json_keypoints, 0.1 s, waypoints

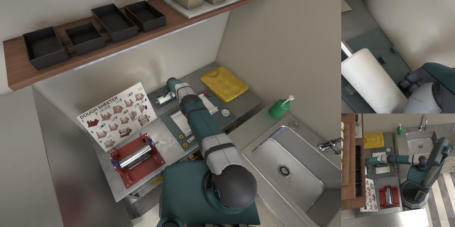R 759 190 41, -2 -26 -96, 81 56 -17, 43, tips 15 18 124, 21 76 125, 4 76 125. Base. Camera 9 174 971, 53 1 -85, 1 -100 0
{"arm": {"points": [761.3, 221.4, 156.8, 733.4, 172.1, 46.5, 784.0, 207.2, 35.7], "thumb": [15.1, 18.4, 124.4], "index": [21.1, 75.7, 125.5], "middle": [3.7, 76.2, 125.4]}, "base": [0.0, 0.0, 0.000]}

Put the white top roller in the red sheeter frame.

{"arm": {"points": [761.2, 221.1, 175.8, 739.4, 176.3, 64.0, 777.9, 203.2, 55.9], "thumb": [19.2, 56.1, 112.2], "index": [20.3, 49.1, 118.2], "middle": [4.1, 60.7, 121.0]}, "base": [0.0, 0.0, -0.001]}
